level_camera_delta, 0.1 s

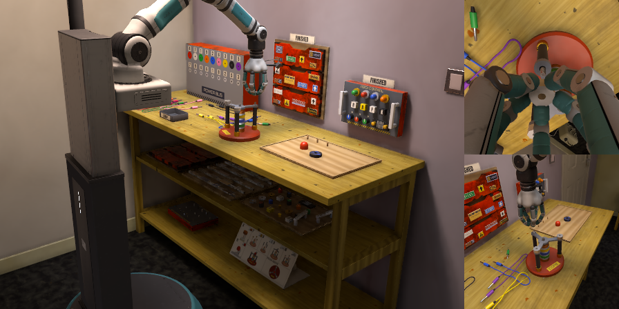R 109 502 2178, 0 100 0, -85 0 -53, 22, tips 0 -18 146, 18 -6 146, 11 16 147, -12 16 147, -19 -6 147. Base. Camera 704, 0 35 94, 100 -1 0

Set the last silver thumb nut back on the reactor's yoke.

R500502500500500500485t500511494i485503492m487488491r510487492l514507492 B500500500
